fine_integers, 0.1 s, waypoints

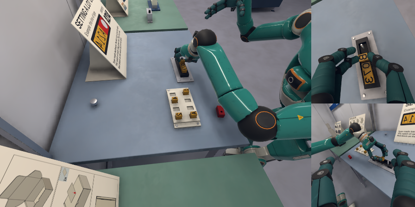R 454 -217 230, 41 88 -23, 85 -46 -23, 126, tips 0 -75 146, 12 74 147, -12 74 147. L 600 -102 63, 23 -63 -74, -96 -2 -28, 20, tips 0 18 146, 12 -24 146, -12 -15 147. Base. Camera 628 551 495, 10 -63 -77, -99 -16 0
45421,-21734,22997,-17999,-8560,-12142,12610,0,-7489,14558,1152,7363,14674,-1152,7363,14674,60039,-10162,6270,18293,-19813,9636,2020,0,1767,14560,1151,-2403,14634,-1152,-1523,14726,0,0,0

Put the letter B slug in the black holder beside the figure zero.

45414,-21738,23003,-17998,-8561,-12144,12610,0,-7487,14559,1151,7360,14675,-1152,7360,14675,60146,-10071,5371,18279,-19818,9646,601,0,1309,14389,1151,-2457,14659,-1151,-674,14435,6,-19,0
